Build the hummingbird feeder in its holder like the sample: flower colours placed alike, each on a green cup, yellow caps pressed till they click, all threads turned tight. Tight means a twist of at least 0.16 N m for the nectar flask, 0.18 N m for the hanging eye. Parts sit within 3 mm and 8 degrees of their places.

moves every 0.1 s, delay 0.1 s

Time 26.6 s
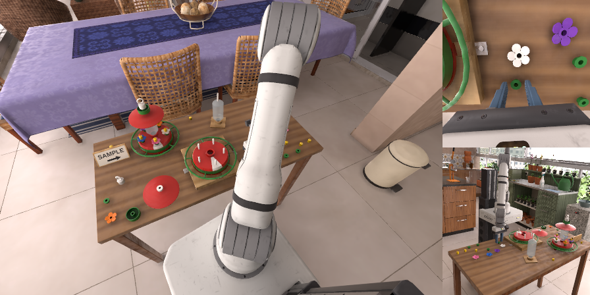C552 R534683379500600499588500548034e526537346 E469552

hold
hold
hold
R500500500
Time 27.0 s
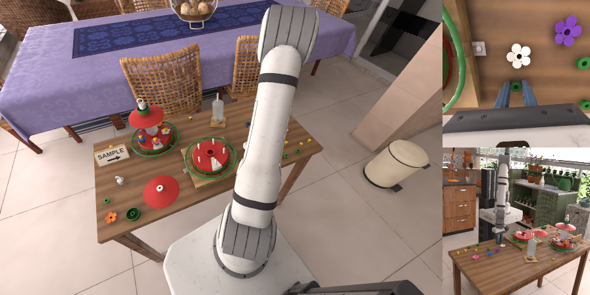C552 R534684379500600499588500548022e526538348 E469552

hold
R500499500
R499493500
R496485500
R487473500
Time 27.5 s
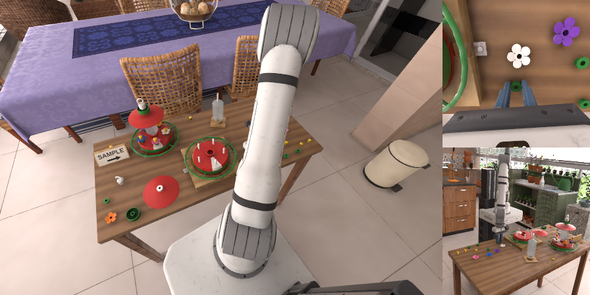C552 R533682379500600500588500548022e526537347 E469552

R477465499500501500500
R468461499500502500500
R463461499500503500500
R460464499
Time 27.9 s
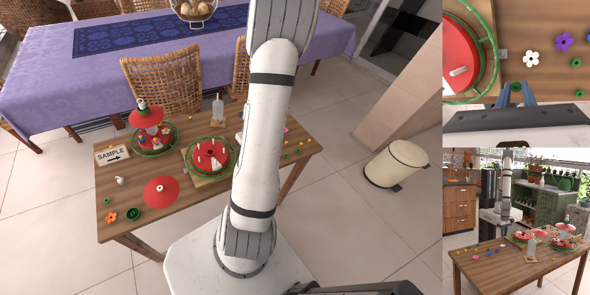C552 R523668379501600500589499546022e519528336 E469552

R458469499499502501500
R459479499499503501500
R462490500
R472498500500501501500
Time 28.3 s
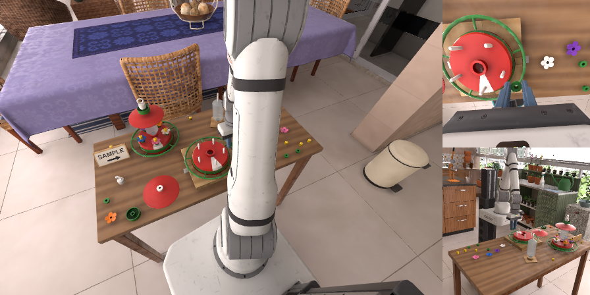C552 R506656378501600499590499543022e510522325 E469552

R483501500500501501500
R493501500
hold
hold
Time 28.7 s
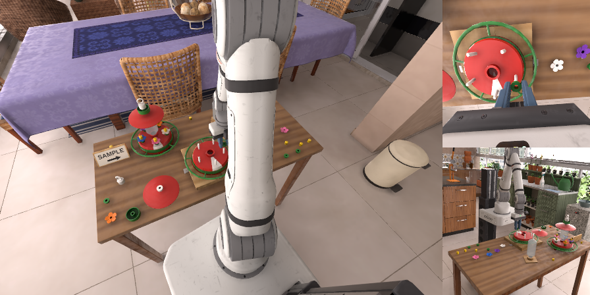C552 R500656378500600499591500542022e506522324 E469552

hold
R500506500
R499510499
R499511499
R500509499
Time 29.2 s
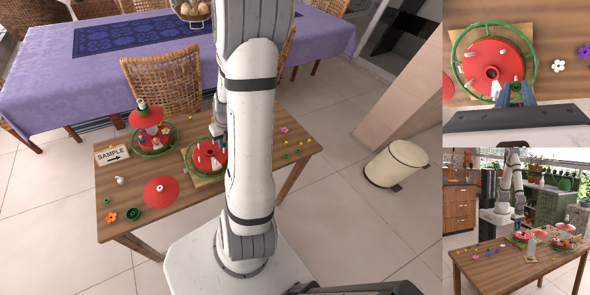C552 R499659378500600499591500542022e506522326 E469552

R501511500
R500514500
R500515500
R500514500
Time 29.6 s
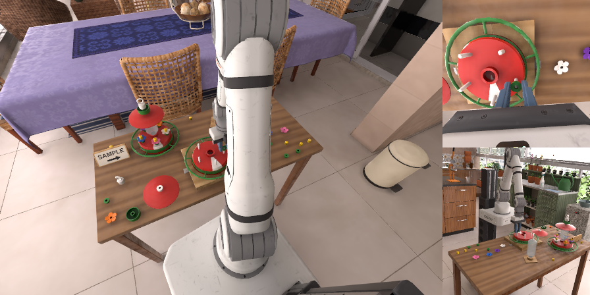C552 R499664378500600499591500542022e505525330 E469552

R500511500
R500508500
R500504500
hold
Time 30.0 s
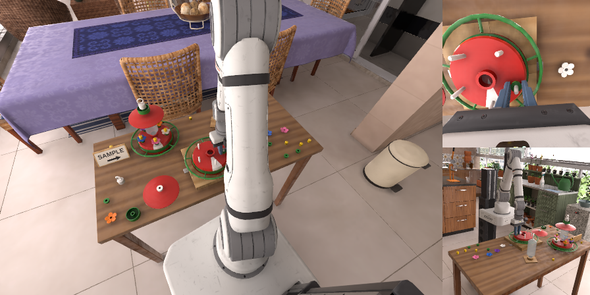C552 R499669378500600499591500542022e505527335 E469552

hold
hold
R500499500500500500510
hold
R500498500
